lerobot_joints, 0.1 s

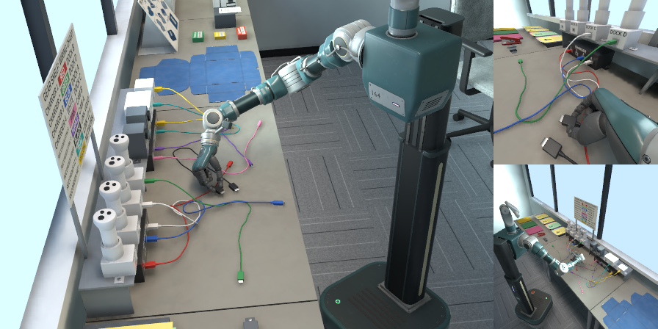R joints -3 52 -4 76 102 -54 -29, 453 -363 22, -9 55 -83, 99 16 0, 7, tips 15 30 125, 16 61 126, 6 44 72, -10 40 65, -21 40 58. Torso joints 734. Base. Camera 1168 1008 1168, -43 -70 -57, -83 55 -5
{"j1.pos": -3.4, "j2.pos": 51.6, "j3.pos": -3.5, "j4.pos": 76.1, "j5.pos": 102.0, "j6.pos": -53.8, "j7.pos": -28.7, "grip.pos": 7, "thumb_x.pos": 15.3, "thumb_y.pos": 30.2, "thumb_z.pos": 124.5, "index_x.pos": 15.8, "index_y.pos": 60.9, "index_z.pos": 125.6, "middle_x.pos": 6.0, "middle_y.pos": 43.7, "middle_z.pos": 72.2, "ring_x.pos": -9.9, "ring_y.pos": 40.3, "ring_z.pos": 64.5, "little_x.pos": -21.1, "little_y.pos": 39.6, "little_z.pos": 58.3, "t1.pos": 733.7, "forward.pos": 0.0, "left.pos": 0.0, "turn_left.pos": 0.0}

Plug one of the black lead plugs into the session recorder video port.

{"j1.pos": -5.9, "j2.pos": 55.0, "j3.pos": -1.3, "j4.pos": 81.6, "j5.pos": 102.3, "j6.pos": -53.8, "j7.pos": -23.9, "grip.pos": 0, "thumb_x.pos": 16.3, "thumb_y.pos": 40.2, "thumb_z.pos": 121.5, "index_x.pos": 16.9, "index_y.pos": 51.9, "index_z.pos": 122.6, "middle_x.pos": 6.0, "middle_y.pos": 43.7, "middle_z.pos": 69.2, "ring_x.pos": -9.9, "ring_y.pos": 40.3, "ring_z.pos": 61.5, "little_x.pos": -20.5, "little_y.pos": 40.0, "little_z.pos": 56.4, "t1.pos": 733.8, "forward.pos": 0.1, "left.pos": 0.0, "turn_left.pos": 0.0}
